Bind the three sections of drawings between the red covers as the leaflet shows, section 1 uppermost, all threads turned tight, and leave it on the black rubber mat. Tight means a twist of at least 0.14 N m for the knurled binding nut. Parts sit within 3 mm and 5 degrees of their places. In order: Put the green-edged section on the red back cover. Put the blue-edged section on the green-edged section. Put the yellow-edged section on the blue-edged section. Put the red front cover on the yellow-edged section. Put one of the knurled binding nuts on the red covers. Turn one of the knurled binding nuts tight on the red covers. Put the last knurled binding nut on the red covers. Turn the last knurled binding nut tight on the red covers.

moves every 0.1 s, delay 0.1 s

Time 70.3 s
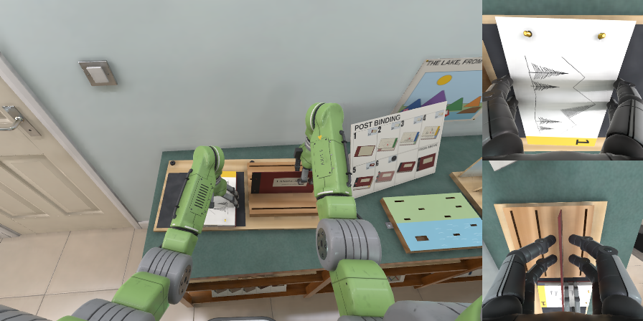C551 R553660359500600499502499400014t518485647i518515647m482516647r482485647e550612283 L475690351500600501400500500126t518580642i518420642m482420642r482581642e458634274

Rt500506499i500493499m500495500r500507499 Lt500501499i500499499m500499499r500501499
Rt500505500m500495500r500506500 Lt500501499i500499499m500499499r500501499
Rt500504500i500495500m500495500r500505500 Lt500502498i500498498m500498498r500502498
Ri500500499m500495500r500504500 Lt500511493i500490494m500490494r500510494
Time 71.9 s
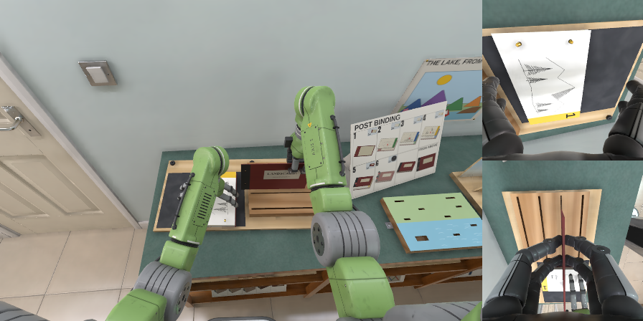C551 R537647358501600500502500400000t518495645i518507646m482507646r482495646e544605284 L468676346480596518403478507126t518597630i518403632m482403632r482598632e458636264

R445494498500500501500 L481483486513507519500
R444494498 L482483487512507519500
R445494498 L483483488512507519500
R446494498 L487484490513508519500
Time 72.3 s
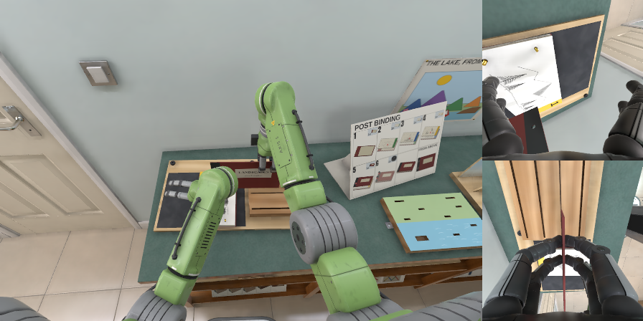C551 R513645358501600499502499400000t518495645i518507646m482507646r482495646e534603287 L460668341458582539414451511126t518597630i518403632m482403632r482598632e456639250

R445493498501499500500 L491486493513508519500
R450492501501495499500 L495487496513507519500
R459492505502490496500 L499488499514507519500
R471492508503485494500 L504490502514507519500
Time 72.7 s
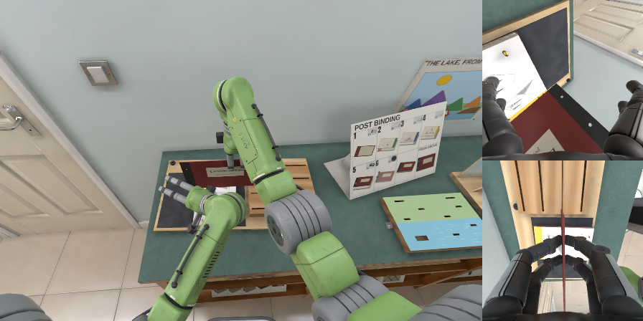C551 R494642359503600500507500400000t518495645i518507646m482507646r482495646e525601290 L457662340445562556429430508126t518597630i518403632m482403632r482598632e453641242

R483492510503483493500 L508491506513508518500
R491492510503483493500 L512492509513508518500
R492492510504483493500 L517493511514508519500
R492493510504483493500 L520494514513508518500
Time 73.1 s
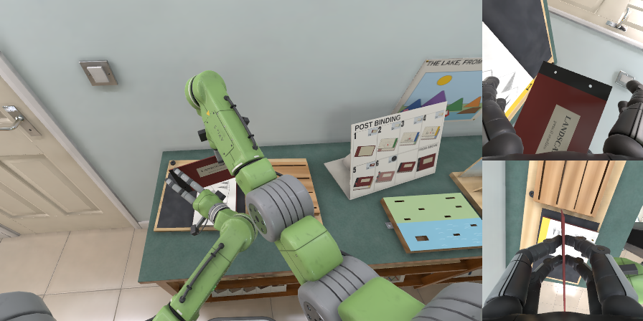C551 R486639363514599506532501405000t518495645i518507646m482507646r482495646e516594294 L461658344439533572452412499126t518597630i518403632m482403632r482598632e452643238

R492493509503483493500 L523495516512507517500
R493494508503486494500 L522496515511507515500
R494495506502490496500 L518497512509506511500
R497496503501493498500 L511499507505504507500
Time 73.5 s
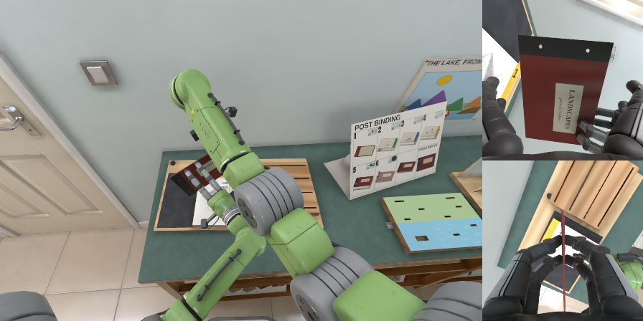C551 R483637368522597514553500415000t518495645i518507646m482507646r482495646e511590295 L470655351442505581474404487126t518597630i518403632m482403632r482598632e455644242

R499498500501497499500 L505499502
R500498498
hold
hold
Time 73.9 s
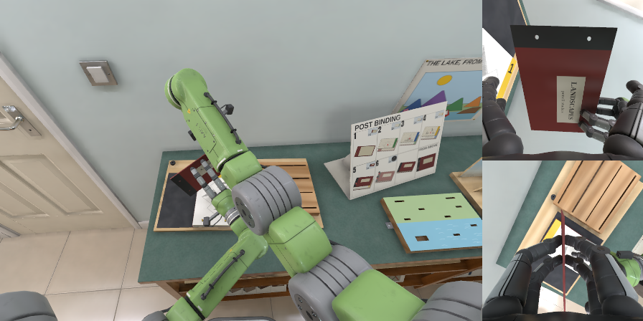C551 R482636368523596516556500417000t518495645i518507646m482507646r482495646e510589295 L472655353444500583477404485126t518597630i518403632m482403632r482598632e457644243

hold
hold
R502500499
R503500499
R502499499 L501500499
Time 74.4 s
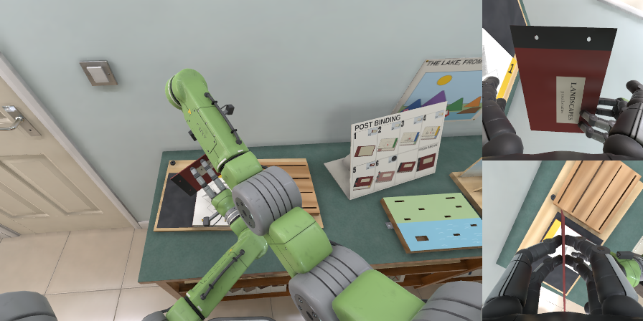C551 R482636368523596516556500417000t518495645i518507646m482507646r482495646e510590295 L472655353444500583477404485126t518597630i518403632m482403632r482598632e457644243

hold
hold
L495499509502499501500t500498502i500503502m500503502r500497502
L491500518503499502500t500496504i500506503m500506503r500494503
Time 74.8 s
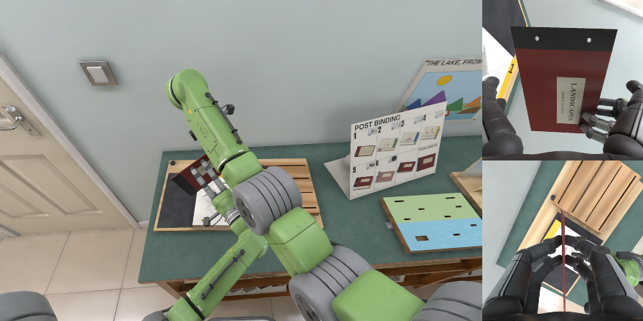C551 R483636369523596516556500417000t518495645i518507646m482507646r482495646e510590295 L472655353444500583477404484126t518597630i518403632m482403632r482598632e457644244

L490500520t500496504
L490500516501500501500t500495504i500505503m500505503r500495503
L494499508t500497502i500504503m500504503r500496503
Lt500489506i500518509m500518509r500482509
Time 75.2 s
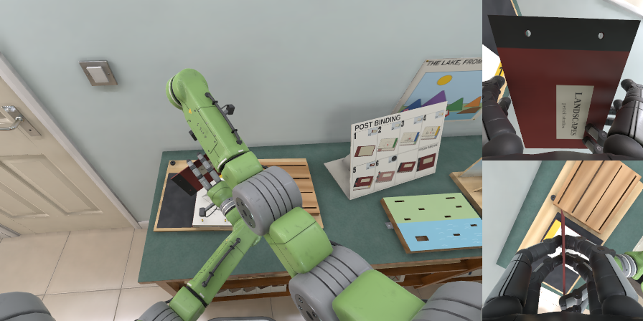C551 R483636368523596516556500417000t518495645i518507646m482507646r482495646e510590295 L467655361443496582480404481126t518591635i518409635m482409635r482591635e459644248

Lt500499500i500502501m500502501r500498501
Lt500492504i500513506m500513506r500487506
L500499500t500496502i500509504m500509504r500489505
L500499500t500492504i500514506m500515506r500484507
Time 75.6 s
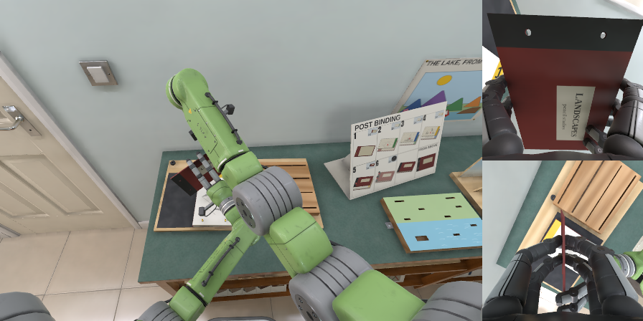C551 R483636369522596516556500417000t519495645i518507646m482507646r482495646e510590295 L467655362443496582479404481126t518586638i518415639m482415639r482587638e459644248

Lt500487506i500523508m500524508r500475509
Lt500482507i500530509m500530509r500468510
Li500530509m500531509r500467510
Li500530509
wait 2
Rt500515492i500475486m500476486r500524486 L501499500
R502499499t500499500i500499500m500499500r500501500
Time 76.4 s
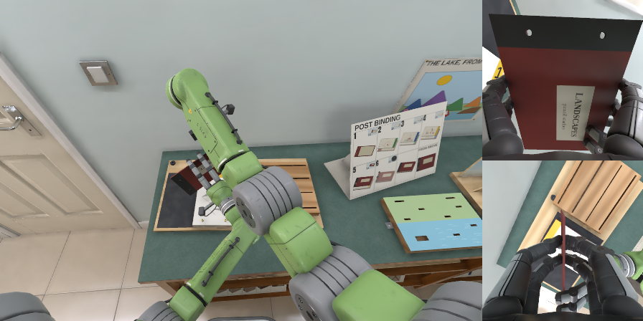C551 R483636369522596516556500417000t519495645i518507646m482507646r482495646e510590295 L467655362443496582480404481126t518585639i518417639m482417639r482585638e459644248

R502499499i500501500m500501500r500499500 L502498500
R502499499t500499500i500501500m500501500 L502498500
R502499500t500499499i500501499m500501499r500499499 L502498500
R504499501t500498499i500502499m500502499r500499499 L502498500
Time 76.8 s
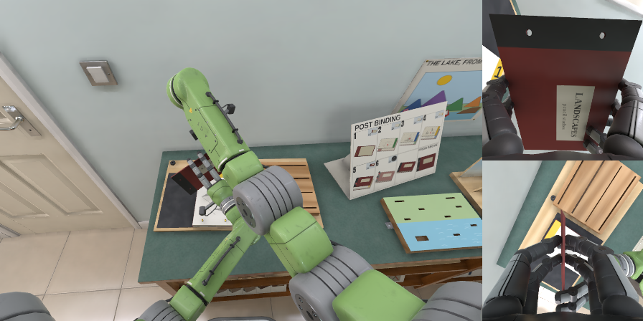C551 R483636369522596516556500417001t519492646i518510646m482509646r482492646e511590295 L467655362443496582480404481126t518584639i518417639m482417639r482585638e459644248

R510494505t500491500i500509500m500509500r500490500
R518488510t500486501i500513501m500513501r500484500
R528481517t500489501i500510501r500487501
R535477522r500494500
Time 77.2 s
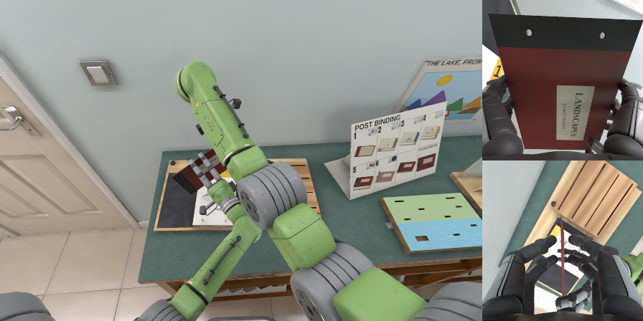C551 R489633373522596515556500417022t519481646i518519647m482518646r482481646e513588297 L468655362443496582479404481126t518585639i518417639m482417639r482585638e459644249

R537479524501505501500m500502500r500499500 L500500498498498497500
R535485524502512503500 L500501497495497494500
R525501518503522506500 L499502497492495491500
R513515511504531508500 L498503496490494489500
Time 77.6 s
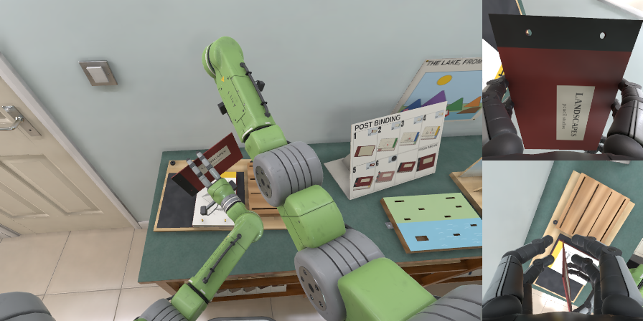C551 R503626383521597514545503411028t519478646i518522647m482522646r482478646e519582304 L467656362441504580474404486126t518585639i518417639m482417639r482585638e459643249

R507522507505535509500 L498503496489494488500
R506523507505535510500 L498503495488493488500
R507524507505535510500 L498503495488493488500
R508524507505536510500 L498503496488493488500
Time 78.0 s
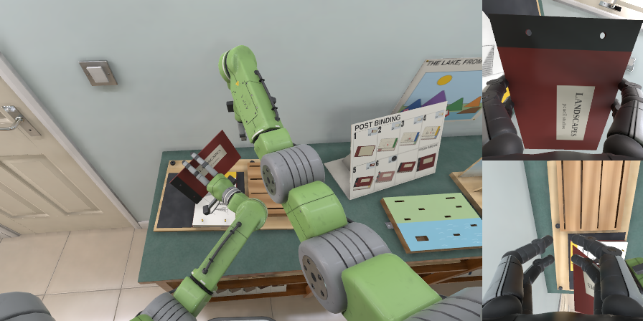C551 R507636387514598511493512401028t519478646i518522647m482522646r482478646e523588308 L466658360436528571458409498126t518585639i518417639m482417639r482585638e461642252

R507526507505536510500 L498503496488493488500
R507528508505535510500 L498503496489493488500t500484506r500467510
R508529507505535510500 L497503496489493487500
R508529507505536510500 L497503496488493487500
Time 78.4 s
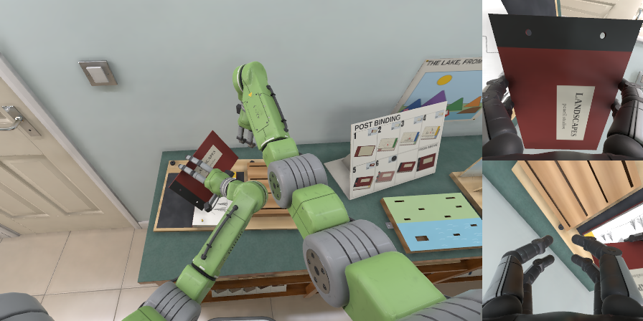C551 R509648391505599512441513420028t519478646i518522647m482522646r482478646e527596310 L465661358437552558442419509126t518585639i518417639m482417639r482585638e463639256

R508531507505536510500 L498503496488493488500
R507531507505535510500 L498504496489493487500
R507533507505533509500 L499506496489493487500
R506533506504530508500 L501506496490493487500
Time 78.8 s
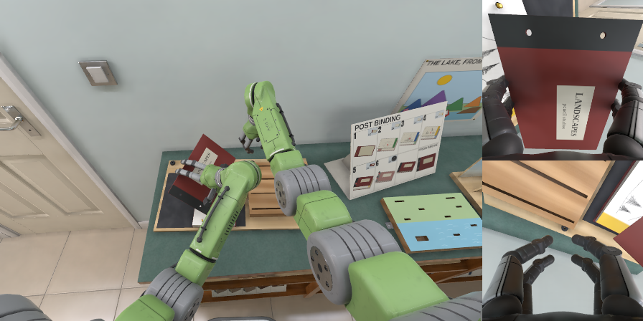C551 R513662395499598518407506463028t519478646i518522647m482522646r482478646e531604309 L464664356444572541426434515126t518585639i518417639m482417639r482585638e464635262

R504530503503519506500 L503508496491493486500
R502522500502508502500e502505499 L505510496491493485500e498488514
R500512499 L506511496491493485500
R499503499501500500500 L506512495492493485500
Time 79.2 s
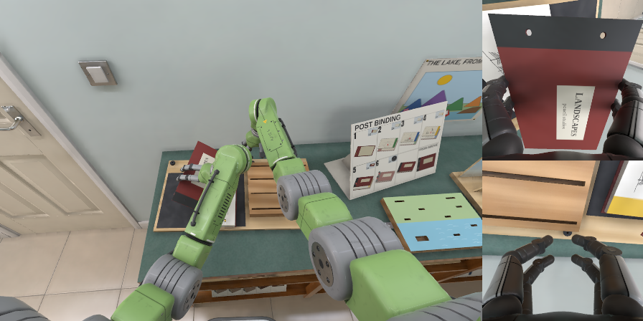C551 R514674397498598521401500487028t519478646i518522647m482522646r482478646e532607308 L467668354458587524412454514126t518585639i518417639m482417639r482585638e464631268

L508513496493493485500
L509513496494493484500
L509513496494493484500
L509514496494494485500
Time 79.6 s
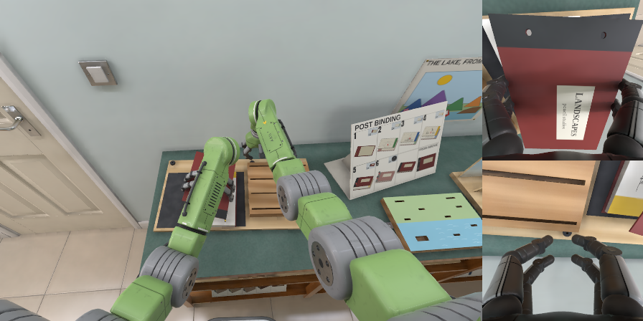C551 R514675397497598521401500487028t519478646i518522647m482522646r482478646e532608308 L471675352478597511403477508126t518585639i518417639m482417639r482585638e462630273

L509514496494494485500
L508516496494494486500
L505519496496496491500
L502519498499498496500
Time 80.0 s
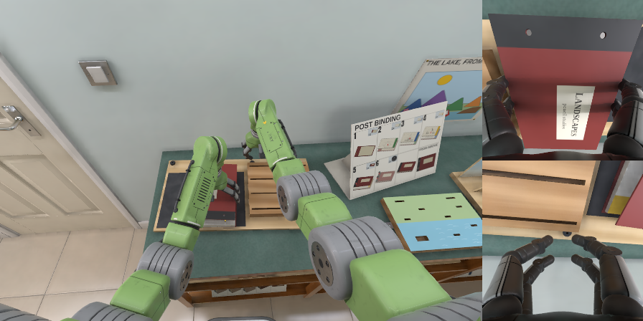C551 R514674397497598521401500487028t519478646i518522647m482522646r482478646e532608308 L475682351498600500400498500126t518585639i518417639m482417639r482585638e459630276

L500511498
L500502499
hold
hold
L500499499
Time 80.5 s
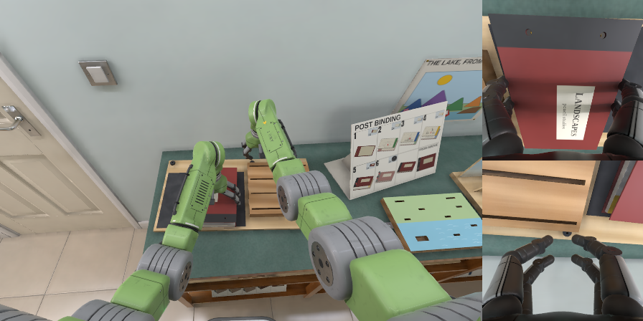C551 R514674397497598521401500487028t519478646i518522647m482522646r482478646e532608308 L476687351500600500400500499126t518585639i518417639m482417639r482585638e459632276

Lt500485506m500531509r500466510
R500498498
hold
R500498497
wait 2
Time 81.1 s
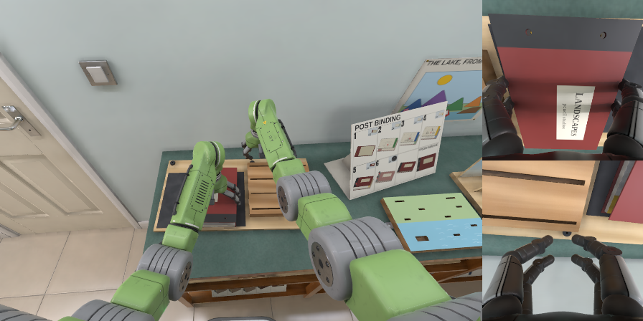C551 R514674397497598521401500487028t519478646i518522647m482522646r482478646e532608308 L476687351500600500400500499126t518585639i518417639m482417639r482585638e459632275

L500500498500500499500
L500502498501501499500
L500502499
L500502499
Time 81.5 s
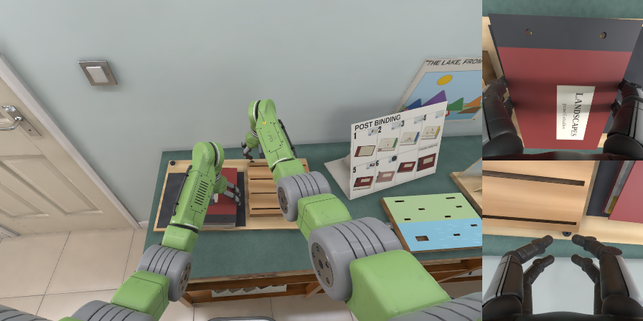C551 R514674397497598521401500487028t519478646i518522647m482522646r482478646e532608307 L476687350501600500400501500126t518585639i518417640m482417639r482585638e458632275

L500503498
L500504498
L500505499
L500506499
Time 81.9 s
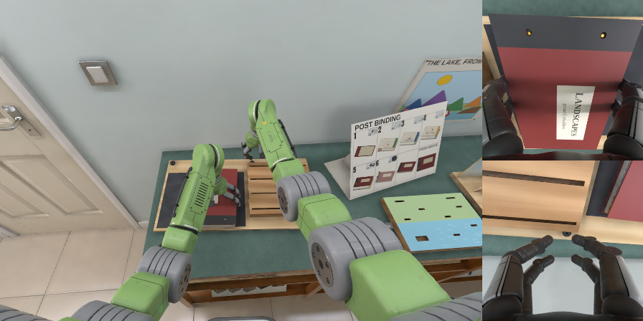C551 R514674397497598521401500487028t519478646i518522647m482522646r482478646e532608307 L476689350500600501400500500126t518585639i518417640m482417639r482585638e458633275

L500503499
hold
hold
Re500498502 Le500500502
